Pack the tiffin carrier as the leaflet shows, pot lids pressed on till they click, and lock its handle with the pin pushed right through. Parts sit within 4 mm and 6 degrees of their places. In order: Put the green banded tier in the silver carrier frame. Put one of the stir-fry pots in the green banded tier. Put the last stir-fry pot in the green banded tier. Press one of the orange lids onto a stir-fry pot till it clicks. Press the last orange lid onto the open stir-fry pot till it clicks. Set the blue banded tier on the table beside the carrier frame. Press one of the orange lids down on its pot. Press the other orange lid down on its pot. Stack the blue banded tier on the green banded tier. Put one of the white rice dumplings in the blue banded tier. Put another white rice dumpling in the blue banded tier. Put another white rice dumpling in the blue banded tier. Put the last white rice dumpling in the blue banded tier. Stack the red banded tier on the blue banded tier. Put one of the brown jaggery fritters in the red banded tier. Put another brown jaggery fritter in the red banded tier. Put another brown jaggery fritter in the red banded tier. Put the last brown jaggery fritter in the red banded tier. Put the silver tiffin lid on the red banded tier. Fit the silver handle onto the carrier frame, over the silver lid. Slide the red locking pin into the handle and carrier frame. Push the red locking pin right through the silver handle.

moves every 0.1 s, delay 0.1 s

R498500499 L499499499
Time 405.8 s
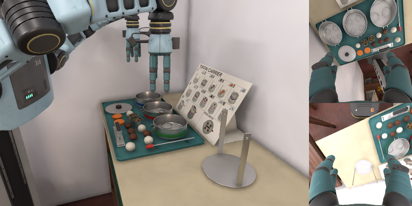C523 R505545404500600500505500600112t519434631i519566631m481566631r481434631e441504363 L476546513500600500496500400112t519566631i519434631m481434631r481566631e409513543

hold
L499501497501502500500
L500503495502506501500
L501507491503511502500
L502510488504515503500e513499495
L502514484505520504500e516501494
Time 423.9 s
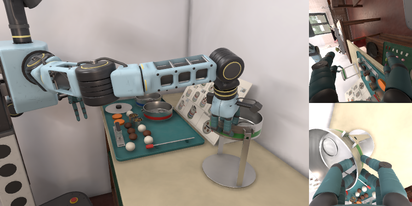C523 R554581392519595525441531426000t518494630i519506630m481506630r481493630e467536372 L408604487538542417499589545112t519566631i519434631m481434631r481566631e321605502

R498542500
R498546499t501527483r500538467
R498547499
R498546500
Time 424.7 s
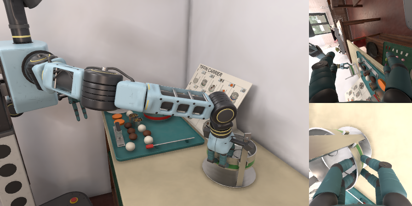C523 R554610392519595525441531426000t519494631i519506630m481506630r481493630e469541373 L408604487538542418499589545112t519566631i519434631m481434631r481566631e321605502

R499523500
R499516500
R498511500
R498505500
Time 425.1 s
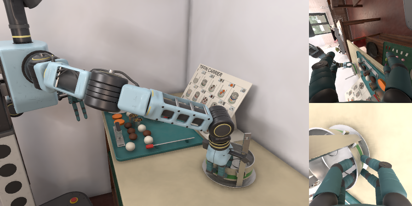C523 R554619392519595525441531426000t519494631i519506630m481506630r481493630e470543375 L408604487538542418499589545112t519566631i519434631m481434631r481566631e321605502

hold
hold
hold
R495497500500500500500
R491497499
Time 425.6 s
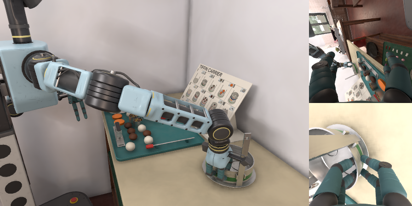C523 R554621392519595525441531426000t519494631i519506630m481506630r481493630e471543376 L408604487538542417499589545112t519566631i519434631m481434631r481566631e321605502

R485497499500501500500
R478497498500503500500m500464471r500539466
R471497499501505500500
R465497499501507500500
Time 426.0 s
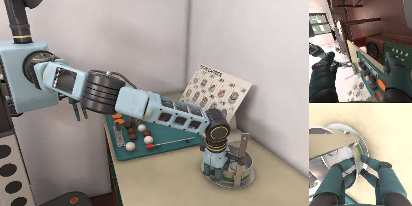C523 R551621392519595524439531427000t519494631i519506630m481505630r481493630e468543372 L408604487538542417499589545112t519566631i519434631m481434631r481566631e321605502

R459498501501509500500
R455498501501510500500
R450498502501512500500
R447498502501513500500e452508472
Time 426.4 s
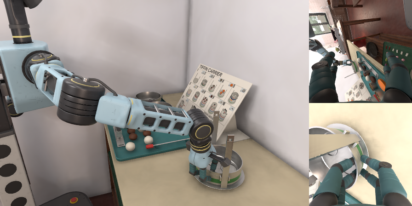C523 R539621392522595522432531433000t519494631i519506630m481505630r481493630e457544362 L408604487538542417499589545112t519566631i519434631m481434631r481566631e321605502

R445497503501513500500e453508476
R445497503501513500500e454506480
R445498503500513500500e454503483
R447498503500514500500e455501486
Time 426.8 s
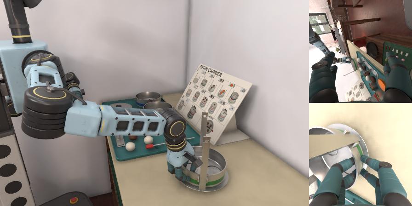C523 R523621392525595519423531445000t519494631i519506630m481505630r481493630e441546353 L408604487538542417499589545112t519566631i519434631m481434631r481566631e321605502

R450498503500513500500t500526483m500465472
R454498503501512500500
R459498503501510500500
R465498502501508500500
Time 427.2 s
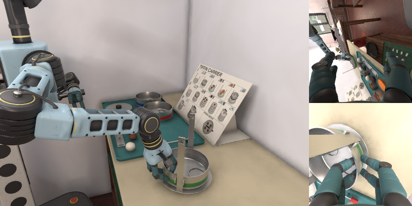C523 R507621393528595514415531457000t518494631i519506630m481505630r481493630e428546349 L408604487538542417499589545112t519566631i519434631m481434631r481566631e321605502

R471498502500506500500
R476499501
R482499500500502500500
R486498499e487501500
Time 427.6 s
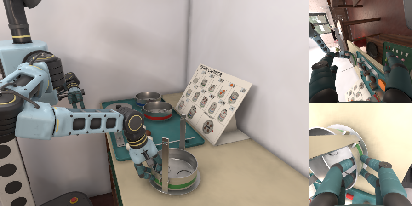C523 R497621393529595512412531465000t518494631i519506630m481505630r481493630e419545348 L408604487538542417499589545112t519566631i519434631m481434631r481566631e321605502

R493496499501499500500
R498494499501498499500
hold
R500495500500498499500
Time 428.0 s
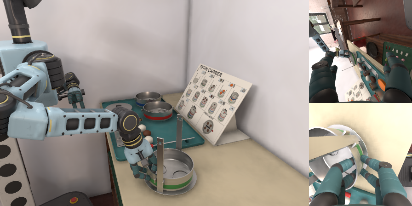C523 R494620393528595512412531465000t518494631i519506630m481505630r481493631e416545348 L408604487538542417499589545112t519566631i519434631m481434631r481566631e321605502

R500497500
hold
Rr500540465
hold
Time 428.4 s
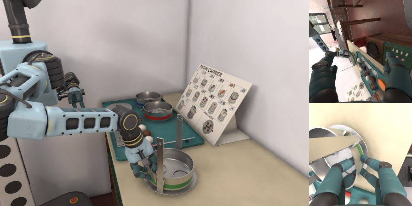C523 R494619393528595513412531464000t518494631i519506630m481505630r481493631e416545348 L408604486538542417499589545112t519566631i519434631m481434631r481566631e321605502

hold
R499500501500500497500
R500502502500500495500
R500504503500500495500
R499505503t501521488i500470479m500472481r500533476
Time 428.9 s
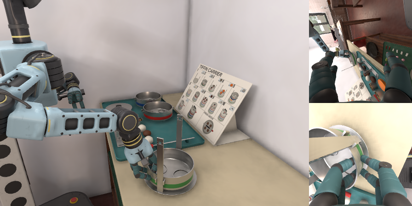C523 R495620393531594512413533465000t518494631i519506630m481505630r481493630e416545348 L408604486538542418499589545112t519566631i519434631m481434631r481566631e321605502

Rt500507497i500489495m500490495r500513494
R499501501500500499500t500499500i500501500m500501500r500499500
Rt500497500i500503500m500503500r500497500
Rt500496500i500505500m500505500r500495500
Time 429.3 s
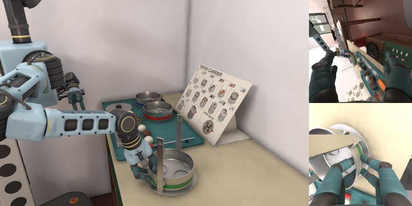C523 R495621393533594512413535465000t518493631i519507630m481506630r481491631e416545348 L408604487538542418499589545112t519566631i519434631m481434631r481566631e321605502

Rt500493499i500508500m500508500r500494499
Rt500493499r500493499
Rt500496500i500504501m500505501r500497500
R499498501
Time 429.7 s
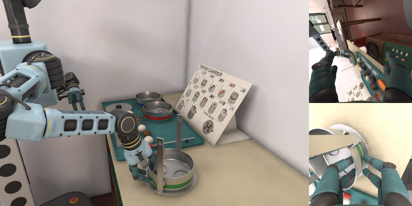C523 R495621393533594512413535465014t518485630i519515631m481514630r481484631e416545348 L408604486538542418499589545112t519566631i519434631m481434631r481566631e321605502

R499490501
R499480500r500501500
R499467500e490497500
R499457502t500494500i500506500m500506500r500494500e489498500
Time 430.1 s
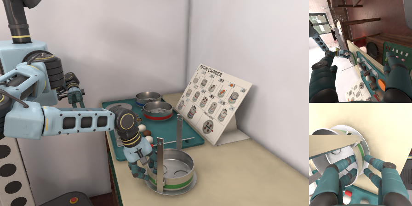C523 R495618393533594512413535465015t518485631i519515631m481515631r481484631e415545348 L408604486538542417499589545112t519566631i519434631m481434631r481566631e321605502

R499446505t500484500i500516500m500516500r500485500e493498501
R498440510500499501500r500485500e498497500
R495443523500499503500e512497500
R492454539501498505500e526499500
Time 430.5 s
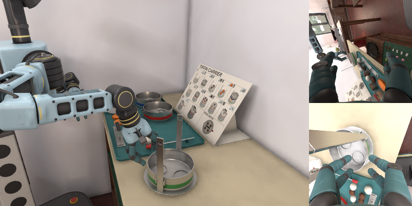C523 R494601395533594512413535464041t518471631i519528632m481528631r481472631e412544348 L408604486538542417499589545112t519566631i519434631m481434631r481566631e321605502

R490473554501497507500e542498501
R488490563502496508500e553497505
R487503568502495508500e559496509
R486509570502495508500e563495513
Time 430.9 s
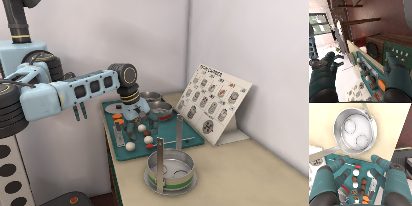C523 R491592412525596514412529462047t518469631i519531631m481531631r481469631e422543348 L408604486538542418499589545112t519566631i519434631m481434631r481566631e321605502

R486511570502495508500e567496522
R485513570502496508500
R485514570502496508500
R485514570502495508500
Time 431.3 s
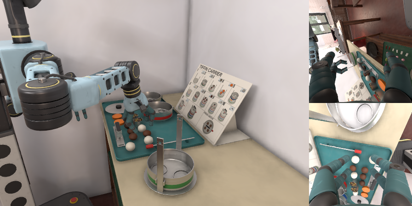C523 R487596434516597517412521458047t518469631i519531631m481531631r481469631e444541354 L408604486538542418499589545112t519566631i519434631m481434631r481566631e321605502

R485514570502495508500
R485514570502495508500
R485514570502495508500
R485514570502495508500
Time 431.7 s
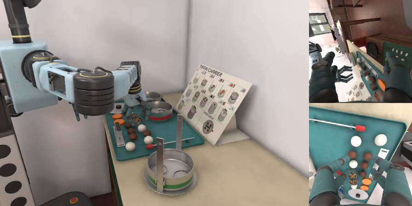C523 R482601457506598518413514454047t518469631i519531631m481531631r481469631e465541369 L408604487538542418499589545112t519566631i519434631m481434631r481566631e321605502

R485514569502495508500e538503563
R485514569502495508500e531504565
R486514568502495508500e525503567
R486513566502495507500e518508565
